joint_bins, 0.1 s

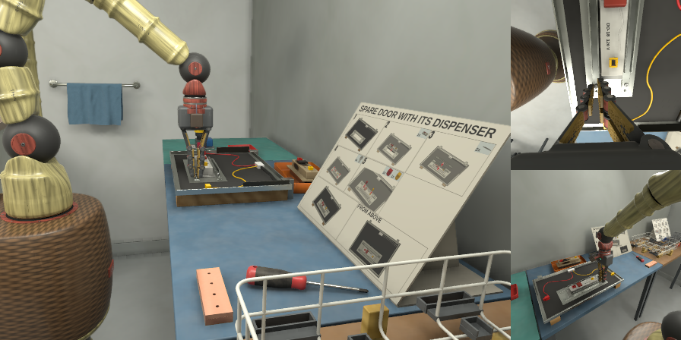R joints -2 -12 31 110 0 51 87, 445 13 29, 0 0 -100, 100 8 0, 7. Torso joints 80. Camera 431 -1037 301, 17 95 -25, 99 -17 2

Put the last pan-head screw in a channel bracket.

128 128 128 128 128 128 128 0 128
